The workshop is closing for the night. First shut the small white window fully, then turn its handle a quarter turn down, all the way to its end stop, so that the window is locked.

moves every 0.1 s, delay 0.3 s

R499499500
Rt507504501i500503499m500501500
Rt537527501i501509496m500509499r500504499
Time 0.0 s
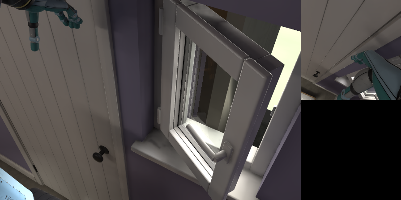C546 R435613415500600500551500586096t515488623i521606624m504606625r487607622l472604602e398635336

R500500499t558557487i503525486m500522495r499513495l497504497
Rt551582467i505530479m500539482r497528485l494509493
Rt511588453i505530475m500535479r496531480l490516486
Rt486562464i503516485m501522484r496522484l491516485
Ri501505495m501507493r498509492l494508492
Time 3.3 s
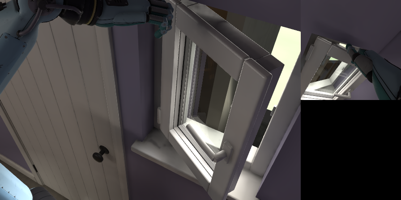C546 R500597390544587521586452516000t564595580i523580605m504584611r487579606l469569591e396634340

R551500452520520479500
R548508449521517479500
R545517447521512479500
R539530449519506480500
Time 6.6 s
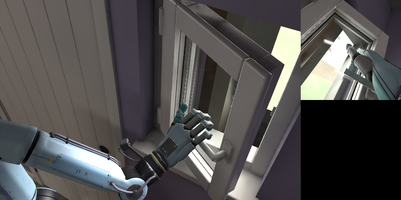C546 R530668383578531554527405515000t564595580i523580605m504584611r487579606l469569591e400633353

hold
hold
hold
hold
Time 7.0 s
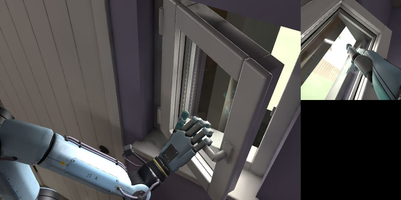C546 R531676385578531554527405515000t564595580i523580605m504584611r487579606l469569591e408632354

hold
hold
R498499500
Rl499499500
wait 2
Ri500499500m500499500r500499500
Ri500490495m500488495r501489494
Ri500487493m500485492r501486492l501500500
Ri499488492m500486492r501487492
Ri499489491m500489490r500489491
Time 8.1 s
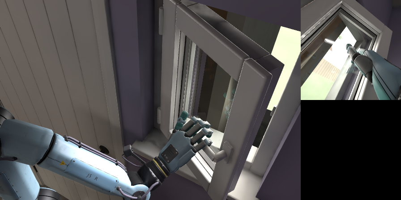C546 R531677385578531554527405515000t564595580i523580605m504584611r487578606l468568591e408632354

Ri500491491m500490490r500490490
Ri500492490m501491489r500492489
Ri500494490m501493489
Ri500494490m500494489r500502503
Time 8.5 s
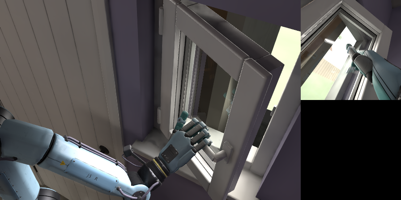C546 R531677385578531554527405515000t564595580i522565595m504567601r488562596l468569591e408632354

Ri500500502m500493488
Rm500493488
Ri500500499m500495492r500499499l500496497
Rt500501499i500499499m500500499l500495496
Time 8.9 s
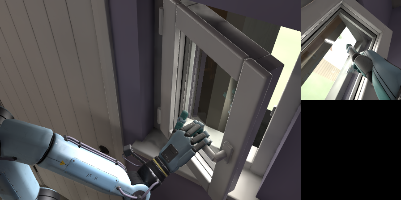C546 R531676385578531554527405516000t564595580i522556583m505557586r487556587l469569591e408632354

Rt498502499i500499498m500500499r500498498l500495496
R499502499t496502499i500498497m500500498r500498497l501496498
Rr500497496l501496498
Rt496502499i500498496m500499497l501496497
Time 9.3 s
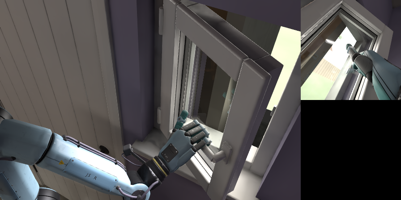C546 R531676385578531554527405516000t564596580i522556584m505552577r487557590l469565588e407632354

R500502500501499500500t495502499i500498496r501498496l500496497
R503502501501498500500m500499497r501498497
R508502503501496500500i500498497m500499497r501498497
R514502506501493500500t498501500i500499497m500500497r500498497l501499499
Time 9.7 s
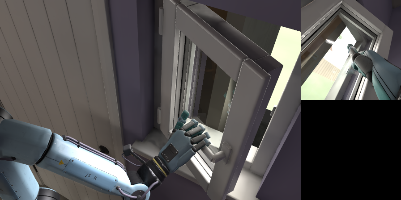C546 R531676385578531554527405516000t559598579i522555581m505553575r487554586l469560585e407632354

R521502511501489500500i500499497m500500497r500498497l501499499
R528502517501485500500i500499497m500500497r500498497
R532502521501483500500i500499497m500500497r500499497l500498499
R533502523501482500500i500499497m500500497r500499497
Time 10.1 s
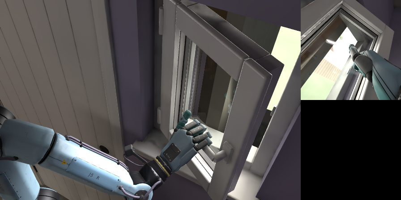C546 R533676386575531558526405517000t555600578i522553578m505553572r488552582l470558583e412633355

R531502525501482500500i500499497m500500497r500499497
R529502526501483500500i500499497m500500497r500499497l500499499
R527502527501483501500i500499497m500500497r500499497l500499499
R525502527501483501500t501499500i500499497m500500497r500499497
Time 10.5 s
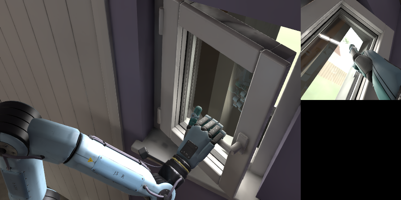C546 R541675392566531568523405521000t555600578i522552575m505553570r488550578l470557582e424634356

R521502525501485501500t504498501i500499497m500500497r500499497l500499499e540513502
R516503522501487500500t507497501i500499497r500499497
R511503516501490500500t507497501m500500497r500499497l500499499
R508503512501493500500i500500497r500499497l500499499
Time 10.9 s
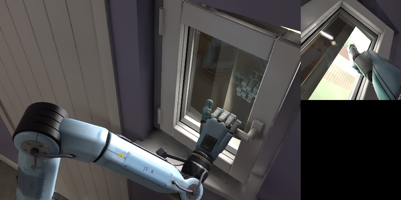C546 R549675400552531579519405525000t555600578i522551573m505552568r488549575l470556581e439637358

R505503508t499500500m500500497
Rt496502499i500500497r500500497l501499499
Rt494502499m500500497l501499499
Rt495502499i500500497r500500497
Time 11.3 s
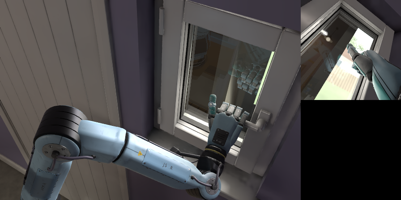C546 R553675406542531585516405527000t563597579i522550571m505551566r488548571l470555580e448640358

R500504502r500500497l500499499
Rt498501500m500501497l500499499
R500504502i500500497r500500497
R501504503l500499499
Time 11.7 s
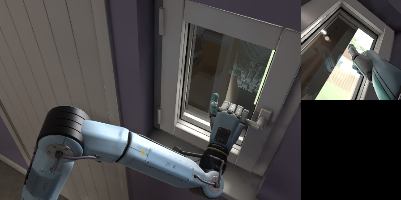C546 R554675406541531586515405527000t557599578i522550570m505550565r488549567l471554579e448640359

R501504504t501500501l500499499
R502504505t504498501i501500497m500501497r500500497
R502504506t506497501l500499499
R503504506t506497501m500501497l500499499
R502505506i500500497m500501497r500500498
R502505506r500500498l500499499
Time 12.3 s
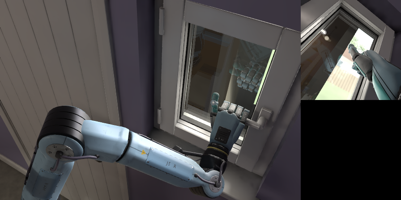C546 R554675407541531586515405527000t558599579i522549569m505550564r488549566l471553577e449641359

R502505507i500500497m500501497l500499499
R503505508i500500497m500501497r500500498
R499500501500500500500m500501497r500500498l500499499
R499500500i500500497m500501497r500500498l500499499
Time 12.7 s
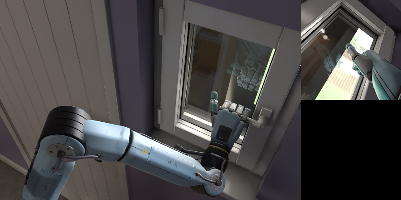C546 R555674408541531586515405527000t565596579i523548568m505549563r488548564l471551576e449641359

Rm500501497r500500498
Ri500500497l500499499
Rm500501497r499500498l500499499
Ri500500497r499500498l500499499
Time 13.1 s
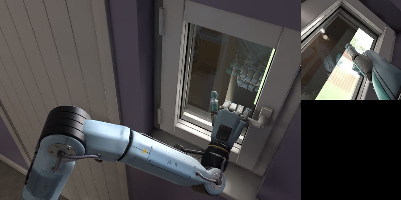C546 R555674408541531586515405527000t565595579i523547566m505548561r488547563l470550575e449641359

Rm500501497r500501497l500499499
R500504500499501498500i500500497m500501497r500501497l500499499
R501507500497501495500l500499499
R503513500494500490500m500501497r500501498l500499499
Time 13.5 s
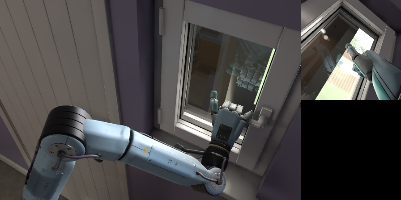C546 R555674408541531586514405528000t565595579i523546565m505547560r487546562l470550575e449641359

R506519499491500484500r500501498l500499499
R508522498489500480500i500500497l500499499
R510524497488501478500m500501497r500501498l500499499
R512524495487501477500r500501498l500499499
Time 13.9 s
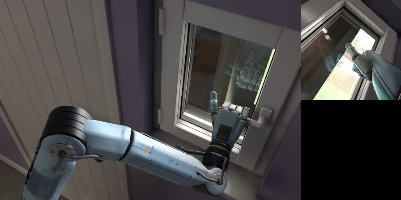C546 R555675408542532585510405531000t565596579i523546564m505546559r488545560l471549573e450641359

R513523494487501477500l500499499
R514522492487500476500i500501497m500501497r500501498l500499499
R515521490487500477500r500501498l500499498
R516520488487500477500
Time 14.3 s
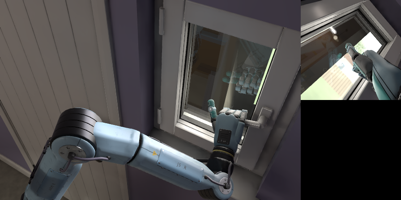C546 R558681407551532580487411544000t566595579i523545564m505546557r488544559l471548572e457644360

R516518486487501477500r500501498
R517516485487501476500l500499498
R517514483487500476500r500501498
R518513483487500477500
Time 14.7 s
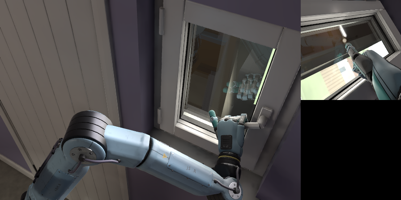C546 R563687404558530576466425557000t566595579i522545563m505545557r488544558l471547571e462647360

R519511482487500477500m500501497r499501498
R520509482488500477500l500499498
R520507482489500477500
R519505483489499479500r500501498
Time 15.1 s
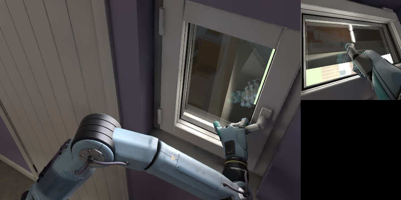C546 R568691401565526571449445567000t566595579i522545563m505545557r488544558l471546569e467650360

R518503483490499480500
R517501484491499482500l500500498
R515500485492499483500r500501498
R514499486493499485500
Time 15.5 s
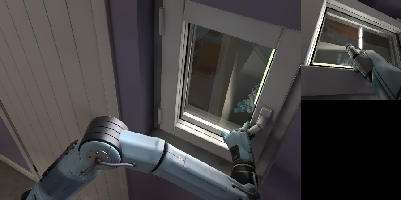C546 R574692397571520568439468573000t566595579i522545563m505545557r488544557l471545568e470653360

R512498486494499487500
R511498487495499489500i500501497r500501498
R509497488496499491500
R508497489497499492500
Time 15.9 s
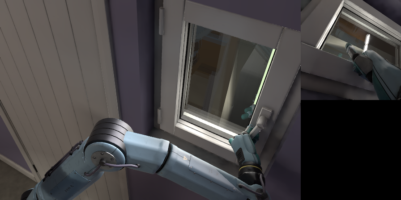C546 R578693395573515566435485575000t566595579i522545563m505545556r488544557l471545567e472654360

R507497489497499492500
R507497489497499493500r500501498
R507497489497499494500
R506497490498499494500
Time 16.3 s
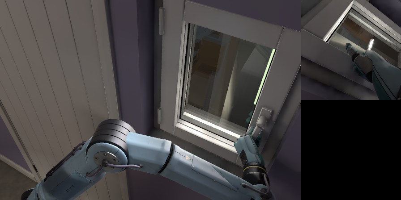C546 R580692393575511565435496576000t566595579i522545563m505545556r488544557l471545567e473655360

R506496490498499494500
hold
hold
R504497491500498498500l500500498
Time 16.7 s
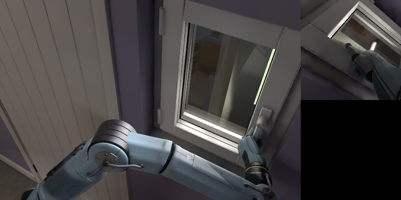C546 R582692392576508565435505576000t566595579i522545563m505545556r488544556l471545567e474655360

Rr500501498
hold
Rl500500498
R503498492501498499500i500500498m500501498l500500499
R500499495501497503500i500501511m500499513r500499512l500502505
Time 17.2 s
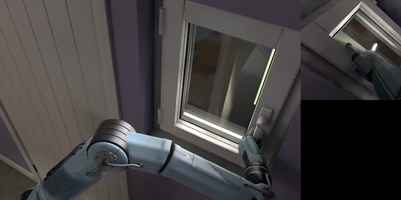C546 R582692392576508564436507576000t566595578i523545563m505545556r488544556l471544567e474655361

R496500497502496507500i500516533m500511539r500512537l499511517
R495501496500495508500i500529538m500536552r499533547l497520522
R493501496499494507500i501536529m500537539r499536535l497520517
R491500496497494506500i501524512m500529518r499525514
R491499501496495505500m499519507r499510503l499508503
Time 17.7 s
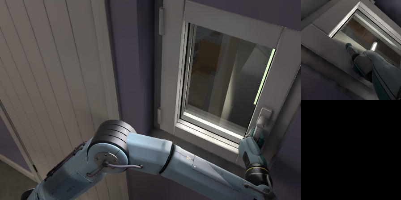C546 R582692391576510565435503576000t565595579i522550585m505546582r488545581l471549578e474655360

R489498500496496504500m499516505l500504501
R486497498m499516503
R483496495m500512502
R478495492m500505500
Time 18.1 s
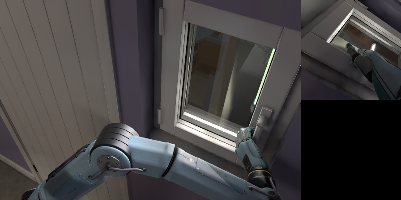C546 R580693389570517569430501571000t565596580i523580605m505580610r487578606l468567591e475656359

R471493488m500495499
R463491484501501499500m500492499
R456491479502502498500m500493499
R451492476503503497500
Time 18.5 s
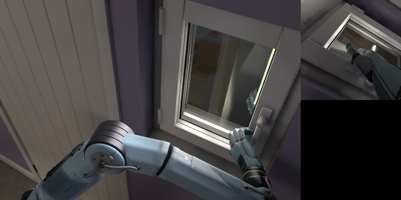C546 R573692387569519570429501570000t565596580i523581605m504591612r487578606l469569591e470653359

R449493474503503496500
R451495475504503496500
R459496479503502497500
R469497484
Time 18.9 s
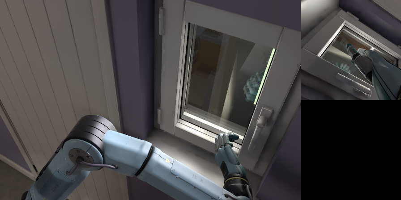C546 R561689381571516568431501572000t565596580i523581605m504585611r487578606l469569591e462647357

R481498491501501499500
hold
R495499499500500500500
hold
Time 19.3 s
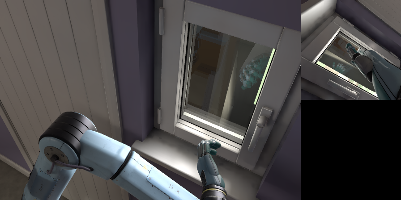C546 R548688374574511567433501574000t565596580i523581605m504585611r487578606l469569591e450641355

hold
hold
hold
hold
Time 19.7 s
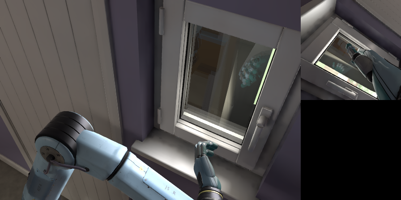C546 R547688374574511567433501574000t565596580i523581605m504585611r487578606l469569591e449641355

hold
hold
hold
hold
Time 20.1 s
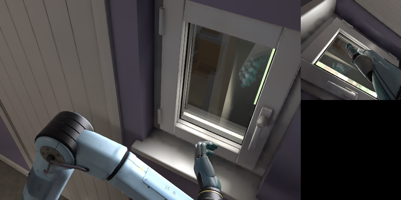C546 R547688374574511567433501574000t565596580i523581605m504585611r487578606l469569591e449641355

hold
hold
hold
hold
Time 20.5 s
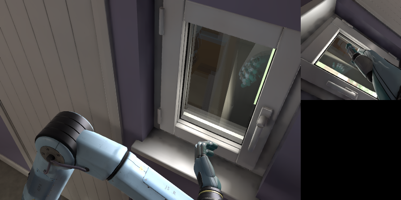C546 R547688374574511567433501574000t565596580i523581605m504585611r487578606l469569591e449641355

done
